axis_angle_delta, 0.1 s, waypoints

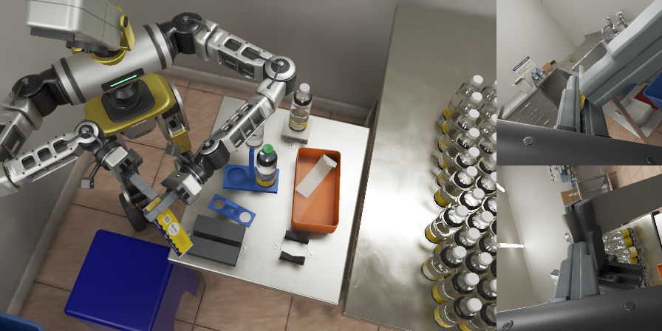R 470 -63 372, 93 33 -14, -13 -5 -99, 0. L 508 -85 359, 34 -94 0, -60 -22 -77, 2. Base. Camera 932 -62 1393, -38 20 -90, 47 88 0

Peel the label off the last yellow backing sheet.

right position: 0.0 0.0 0.0
left position: 0.0 0.0 0.0; rotation: 0.25 0.90 0.37 0.2; gripper: 0.0
